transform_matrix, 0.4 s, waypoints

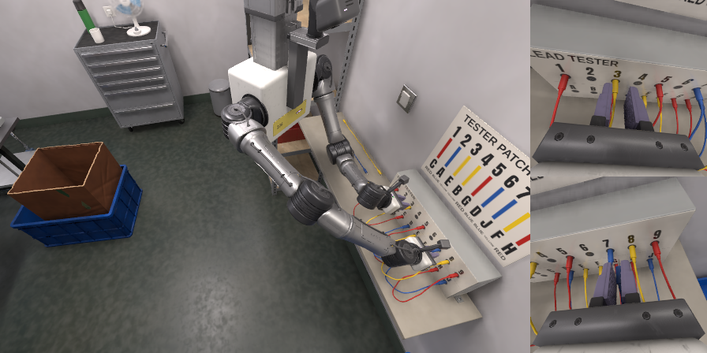R 753 -60 176, 51 72 -47, 82 -57 0, 11. L 598 75 173, 55 68 -47, 78 -63 1, 21. Base. Camera 590 -665 1004, -45 45 -77, 73 68 -3
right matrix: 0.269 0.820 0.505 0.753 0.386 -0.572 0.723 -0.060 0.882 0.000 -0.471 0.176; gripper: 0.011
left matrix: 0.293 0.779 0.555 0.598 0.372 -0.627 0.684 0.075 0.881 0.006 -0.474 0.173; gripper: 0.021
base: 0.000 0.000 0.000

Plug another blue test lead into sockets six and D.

right matrix: 0.265 0.825 0.499 0.724 0.388 -0.565 0.728 -0.029 0.883 0.000 -0.470 0.169; gripper: 0.000
left matrix: 0.356 0.652 0.670 0.533 0.307 -0.758 0.575 0.128 0.883 0.001 -0.470 0.173
